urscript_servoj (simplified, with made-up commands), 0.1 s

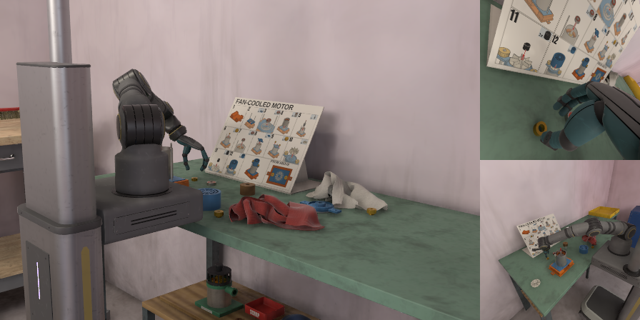R joints -67 68 -36 56 -5 67 100, 490 337 47, 1 -1 -100, 67 -74 1, 36, tips 13 15 104, 20 64 105, 5 64 105. Torso joints 591. Base. Camera -707 -1181 463, 67 72 -20, 73 -68 1
servoj([-1.1631, 1.1839, -0.6237, 0.9724, -0.0842, 1.1643, 1.7430])
rq_move(141)
set_thumb([0.013, 0.015, 0.104])
set_index([0.020, 0.064, 0.105])
set_middle([0.005, 0.064, 0.105])
set_torso([0.591])
set_base([0.000, 0.000, 0.0000])

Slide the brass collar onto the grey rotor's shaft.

servoj([-1.1594, 1.1936, -0.6174, 0.9718, -0.0789, 1.1552, 1.7457])
rq_move(140)
set_base([0.000, 0.000, 0.0001])
